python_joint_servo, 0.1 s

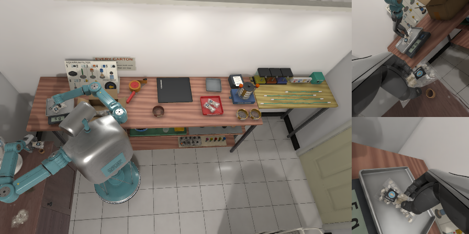R joints 98 7 -96 76 54 -73 78, 612 9 79, 0 0 -100, 100 -4 0, 13, tips 15 29 124, 21 55 126, 5 58 125. L joints 60 97 -48 133 100 -53 -8, 380 313 141, 0 0 -100, -72 69 0, 31, tips 16 -20 124, 21 -66 125, 4 -66 125. Torso joints 275. Base. Camera -670 130 1734, 29 -40 -87, -70 -71 10
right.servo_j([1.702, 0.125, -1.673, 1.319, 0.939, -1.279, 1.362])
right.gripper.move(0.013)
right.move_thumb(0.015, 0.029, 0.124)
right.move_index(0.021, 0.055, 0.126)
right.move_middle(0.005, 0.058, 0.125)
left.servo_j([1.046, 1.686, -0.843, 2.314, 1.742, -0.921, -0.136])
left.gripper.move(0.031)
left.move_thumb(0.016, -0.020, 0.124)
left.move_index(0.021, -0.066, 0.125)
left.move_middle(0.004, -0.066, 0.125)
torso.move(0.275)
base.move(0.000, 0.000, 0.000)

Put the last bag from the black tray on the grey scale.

right.servo_j([1.666, 0.120, -1.692, 1.306, 0.906, -1.251, 1.378])
right.gripper.move(0.000)
right.move_thumb(0.015, 0.036, 0.122)
right.move_index(0.021, 0.050, 0.124)
right.move_middle(0.005, 0.056, 0.124)
left.servo_j([1.048, 1.688, -0.841, 2.316, 1.743, -0.923, -0.134])
left.gripper.move(0.017)
left.move_thumb(0.016, -0.027, 0.123)
left.move_index(0.021, -0.063, 0.124)
left.move_middle(0.004, -0.065, 0.124)
